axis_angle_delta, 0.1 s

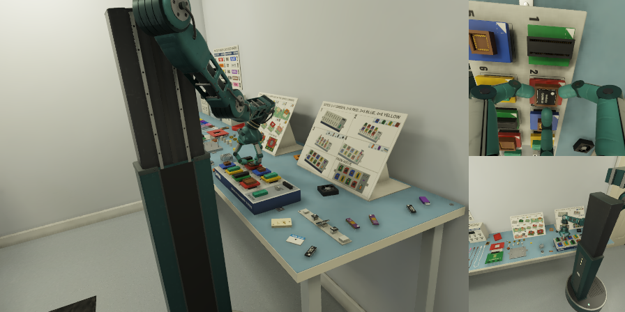R -209 348 68, 2 1 -100, 51 86 2, 42, tips 0 -30 136, 26 15 136, -24 14 136. Base. Camera 840 -207 509, -86 39 -32, 44 89 -11

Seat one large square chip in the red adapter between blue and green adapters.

position: 0.0 0.0 0.5; gripper: 4.3; thumb: 0.0 -0.1 0.0; index: 0.0 0.1 0.0; middle: 0.0 0.0 0.0
base: 0.0 0.0 0.0
